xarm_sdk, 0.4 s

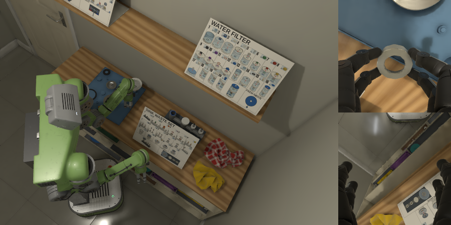R 362 -141 202, 1 0 -100, 0 100 0, 126, tips 18 -74 147, 18 74 147, -18 74 147, -18 -74 147. L 362 411 80, -1 1 -100, 20 98 1, 39, tips 19 27 146, 18 -28 146, -18 -29 146, -18 29 146. Base. Camera 274 -549 1775, 19 43 -88, 97 -20 12
right.set_servo_cartesian([362.3, -140.5, 201.6, -179.9, 0.3, 180.0])
right.set_gripper_position(850)
right.move_thumb(18.4, -73.8, 146.7)
right.move_index(18.4, 73.7, 146.7)
right.move_middle(-18.4, 73.7, 146.7)
right.move_ring(-18.4, -73.7, 146.7)
left.set_servo_cartesian([361.9, 410.7, 79.7, 179.5, -0.4, 168.3])
left.set_gripper_position(264)
left.move_thumb(19.4, 27.4, 146.0)
left.move_index(18.4, -27.8, 146.0)
left.move_middle(-18.4, -28.7, 146.0)
left.move_ring(-18.4, 29.1, 145.9)
base.move(0.0, 0.0, 0.0)

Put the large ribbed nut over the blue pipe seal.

right.set_servo_cartesian([363.0, -140.4, 201.4, -179.9, 0.3, 180.0])
right.move_index(18.4, 73.6, 146.7)
right.move_middle(-18.4, 73.6, 146.7)
left.set_servo_cartesian([433.5, 395.6, 150.8, 179.8, -0.1, 189.4])
left.set_gripper_position(164)
left.move_thumb(18.6, 11.8, 141.6)
left.move_index(18.4, -3.9, 138.4)
left.move_middle(-18.4, -4.0, 137.9)
left.move_ring(-18.4, 3.2, 137.6)
base.move(-0.1, 0.1, 0.0)
